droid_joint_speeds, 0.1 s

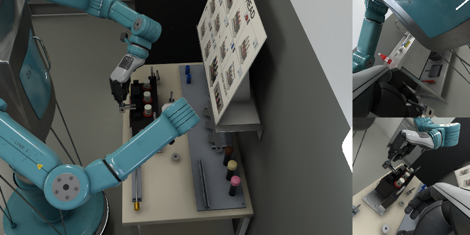R joints 63 39 -47 83 93 -86 -55, 505 -195 218, 0 0 -100, 1 100 0, 32, tips 15 23 124, 24 70 125, 7 71 125. L joints 62 19 -62 92 102 -78 -66, 370 -32 198, -7 -23 -97, 59 77 -23, 0, tips 15 -37 124, 17 -56 126, 6 -45 64. Torso joints 360. Base. Camera 447 -846 1075, 7 64 -77, 100 -9 2

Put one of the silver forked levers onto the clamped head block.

[-0.01, 0.01, 0.01, -0.02, 0.01, 0.00, -0.03, 0.66, 0.000, 0.000, 0.000, 0.000, 0.000, 0.000, 0.000, 0.000, 0.000, 0.00, -0.06, -0.02, -0.08, -0.02, 0.00, -0.02, 1.00, 0.000, 0.000, 0.000, 0.000, 0.000, 0.000, 0.000, 0.000, 0.000, 0.000, 0.000, 0.000, 0.00]
